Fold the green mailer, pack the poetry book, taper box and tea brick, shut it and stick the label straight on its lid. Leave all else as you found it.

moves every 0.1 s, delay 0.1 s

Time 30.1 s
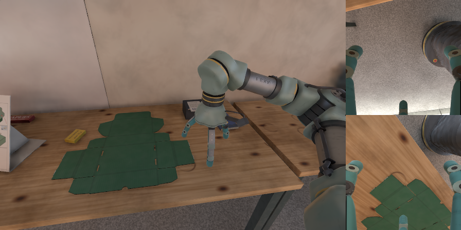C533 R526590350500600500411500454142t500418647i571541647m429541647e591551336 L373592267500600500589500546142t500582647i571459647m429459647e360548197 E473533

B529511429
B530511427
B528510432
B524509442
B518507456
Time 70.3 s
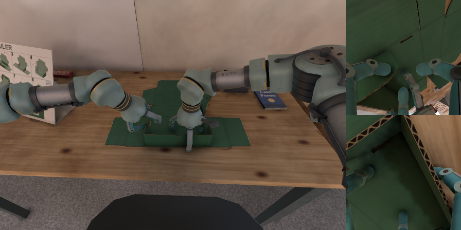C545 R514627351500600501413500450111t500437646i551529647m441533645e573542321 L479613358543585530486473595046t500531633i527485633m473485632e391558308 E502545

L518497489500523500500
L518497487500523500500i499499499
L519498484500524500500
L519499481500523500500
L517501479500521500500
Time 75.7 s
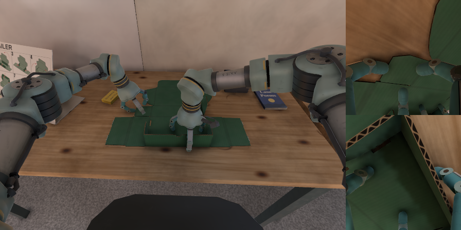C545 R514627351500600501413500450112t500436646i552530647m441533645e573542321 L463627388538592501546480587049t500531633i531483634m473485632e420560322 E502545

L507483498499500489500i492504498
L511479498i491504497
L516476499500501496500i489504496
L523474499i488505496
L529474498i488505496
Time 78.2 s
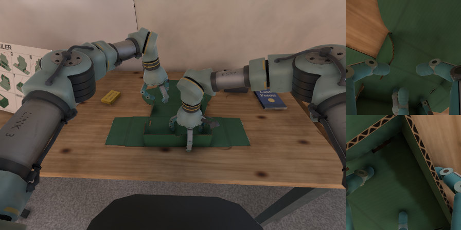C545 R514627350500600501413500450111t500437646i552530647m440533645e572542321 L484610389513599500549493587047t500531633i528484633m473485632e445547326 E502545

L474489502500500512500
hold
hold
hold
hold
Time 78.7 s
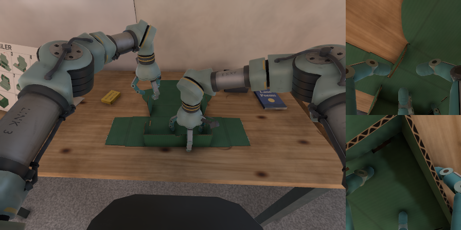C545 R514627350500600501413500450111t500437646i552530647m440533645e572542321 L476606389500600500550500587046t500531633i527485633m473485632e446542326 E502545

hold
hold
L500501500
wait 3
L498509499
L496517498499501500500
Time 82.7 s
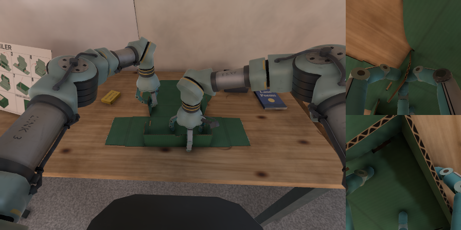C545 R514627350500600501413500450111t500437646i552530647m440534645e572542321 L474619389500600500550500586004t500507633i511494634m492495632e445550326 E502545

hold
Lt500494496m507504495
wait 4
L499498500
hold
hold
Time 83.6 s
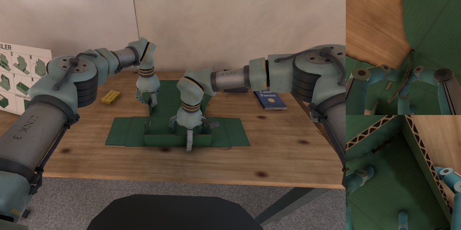C545 R514627350500600501413500450111t500437646i552530647m441534645e572542321 L474619389500600499550500586002t500508632i510494633m493497631e445550326 E502545

hold
L499494492502500500500
L499490484504500500500
L499488477505500500500
L500491473506500500500
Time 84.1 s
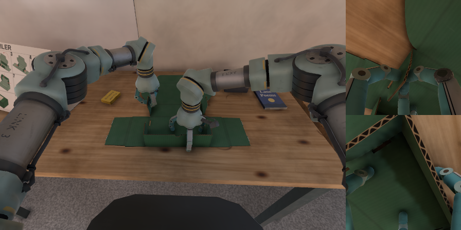C545 R514627350500600501413500450111t500437646i552530647m441534645e572542321 L474618386500600503551498586002t500508633i510494633m494497631e440548326 E502545

L501495472506500500500
L501497471508500500500
L501502471509499500500
L500506471511499500500
L500511472513499500500
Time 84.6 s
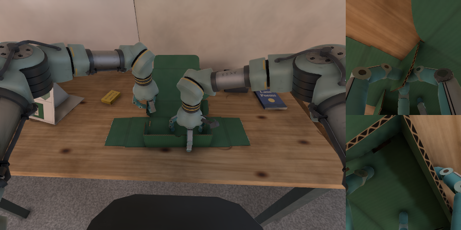C545 R514627350500600501413500450111t500437646i552530647m441534645e573542321 L474616376500599515550487585002t500508632i511496633m494497631e424541323 E502545

L500515473515500500500
L501519476515500500500
L501521481512500500500
L501523488507500500500
L500523494503500500500
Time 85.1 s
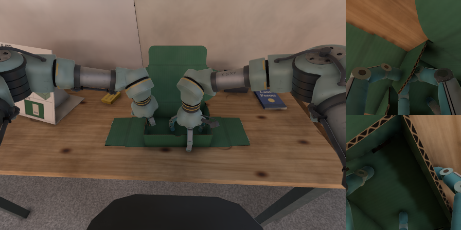C545 R514627351500600501413500450111t500437646i552530647m441534645e573542321 L474621368500593536550469580001t500507632i511496632m494497631e414542320 E502545

L500524499e503512502
L499525501e503513502
L499525502
R503514496 L499525501
R503507496 L499520500
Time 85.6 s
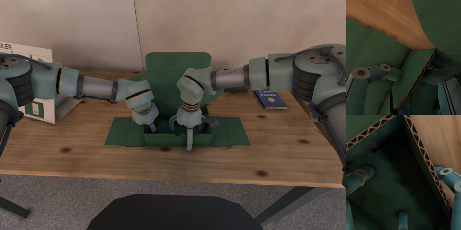C545 R514626351500600501414500450111t500437646i552530647m441534645e572542322 L474627367501592538551467580001t500507631i511495632m494497631e414545321 E502545

R503498496
R503487495
R502479495
R500479497t500497500i505503500m502499500
Ri504503500
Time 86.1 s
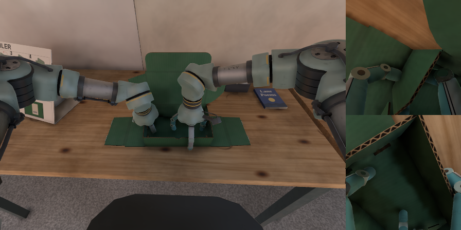C545 R515622349500600497414499450108t500439647i552530647m444532647e573540320 L474629367501593538551467580001t500507631i511495631m494497630e414547320 E502545

Rt500497500
Ri501501500
hold
R500496499t500506500i497498500m504498500
R500481497t500513500i490494500m511494500
R501463495i490494500m511494500
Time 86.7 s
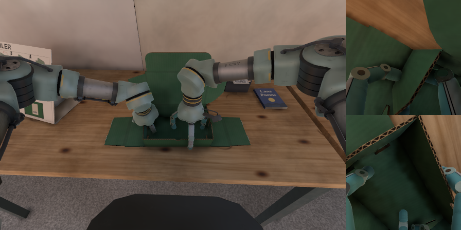C545 R514620348500600496413498450108t500439647i554531647m446531646e573538320 L475629367501593538551467580001t500507631i511495631m494497630e414547320 E502545

R506450495501496501500i490494500m511494500
R513451497501490501500t500503500i501501500m511494499
R525466502501480501500t500503500m511494495
R535484507501470501500t500505500m510494491
R544498510502464502500t500509497m510494488
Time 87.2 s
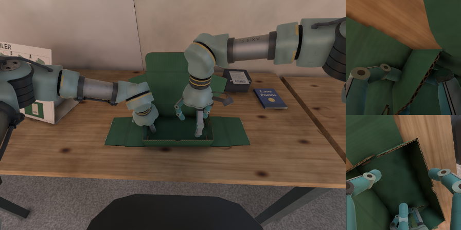C545 R520602348500600498422498438082t500450647i549528647m464521643e578526316 L475629367501593538551467580001t500507631i511495631m494497630e414547321 E502545

R546502512503462502500t500512492m504498494
R546503511503462502500t500512490i501500500m503498495
R546503512503461502500t500510491i499499500m500500499
R545503511503461502500t500508499i490494500m507496497
R546504512503461502500t500497503i498499500m501499499
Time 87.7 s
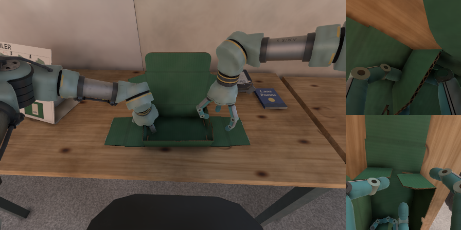C545 R539603353497600501468500405065t500467636i549528647m472516634e593526311 L474629367501593538551467580001t500507631i511495631m494497630e414547320 E502545

R546508512503461502500t500497500i493496500
R546514513503462502500i490494495m498501500
R545527514502464502500t500501496
R543538514502466502500t500502497i490494490
R538544513501471502500i495497494
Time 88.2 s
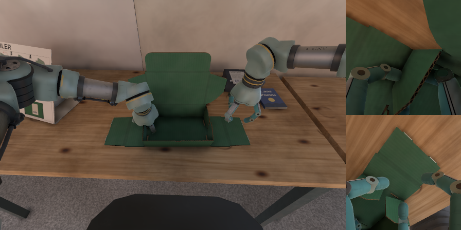C545 R559610358492600502523503403054t500466635i535520642m473515633e605531305 L474629367501593538551467580001t500507631i511495631m494497630e414547321 E502545

R531544511501476502500i496498494
R521537508501484501500t500501499i496498495
R512530505501491501500t500504501i492495497m507496497
R504523502t500499502i498499498m500501500
R500519500500499500500t500501500i499499499m501500500
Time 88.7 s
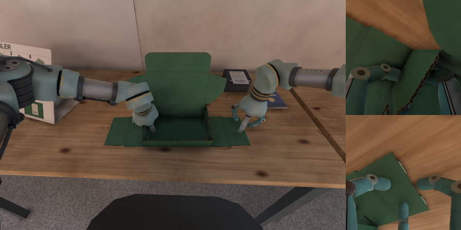C545 R569626362489599500549505413043t500469634i526515634m476514631e608543305 L474629367501593538551467580001t500507631i511495631m494497630e413547320 E502545

R499512500t500499498i502501499m496502501
Rt500500499
Rt500500499
Ri502501501
hold
Ri503501502
R497501500t500499500m500501501
R494501501499499500500i504501503
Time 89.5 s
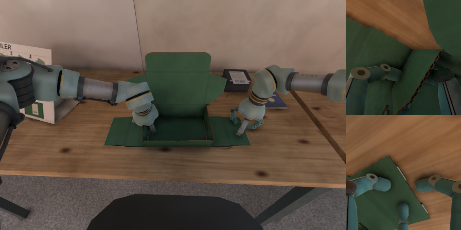C545 R570630363490599500550506413045t500469632i526515631m473515632e608546306 L474629367501593538551467580001t500507631i511495631m494497630e414547321 E502545

R492501501m499501502
R490501501
R490502500m499500501
R489502500
Rt500501500i501500502m499499500
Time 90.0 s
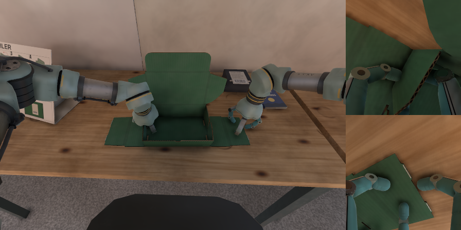C545 R567630363490600500551505414049t500468632i528516632m473517633e606546307 L474629367501593538551467580001t500507631i511495631m494497630e414547321 E502545

hold
hold
R498502499500500501500i500500502
hold
Ri499499503m501500500
R497502499
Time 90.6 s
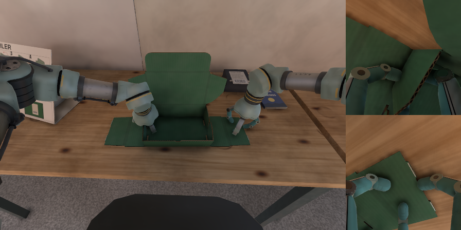C545 R566630363490600500551505414048t500469632i529516632m472516633e606545307 L474629367501593538551467580001t500507631i511495631m494497630e414547321 E502545

R495503499
R494503499500500502500i498499502
R494501499499500508500
R496499499499500516500
R498497499499500522500
R500495498500500524500i495497501
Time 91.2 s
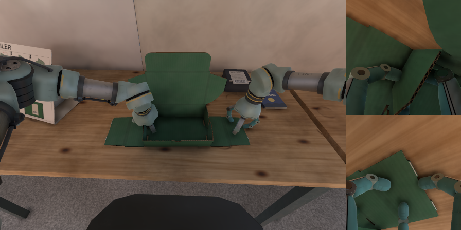C545 R565629364484599500550508414049t500469632i531518634m473516633e608547306 L474629367501593538551467580001t500507631i511495631m494497630e414547321 E502545

R500493499500500523500i495497500
R499491499500500521500i494496500
R496488499499500516500
R494483499500499512500i493496499
R490478499i491496497
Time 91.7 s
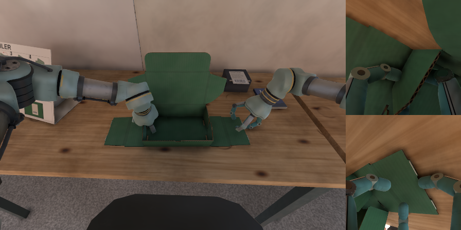C545 R565625363455589500545523414049t500469632i531517635m473516633e615554300 L474629367501593538551467580001t500507631i511495631m494497630e413547320 E502545

R487476499i490495496
R482476499i489494495
R479477499499500501500i488494495e494487505
R475479499i488494496e492488507
R473482499i489494497e491491508
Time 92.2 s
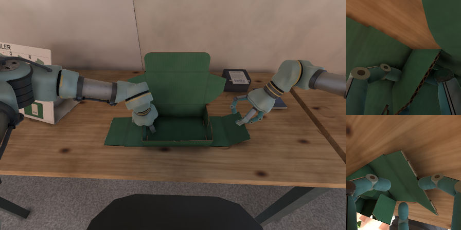C545 R563616363451587501544525414048t500469632i530517632m473516633e616550299 L474629367501593538551467580001t500507631i511495631m494497630e413547320 E502545

R472486499e491495508
R474490499i497499502e491496508
R481493499i501501503
Ri503502504
Ri505503504
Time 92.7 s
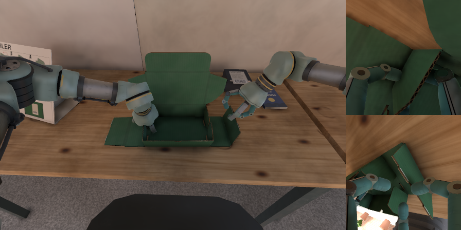C545 R553610363451587500544525414040t500469632i519511629m473516633e613546301 L474629367501593538551467580001t500507631i511495631m494497630e413547320 E502545

Ri506504504
Ri507505504
R499501499i507505505
R515503496i507505505
R533507493i507505505
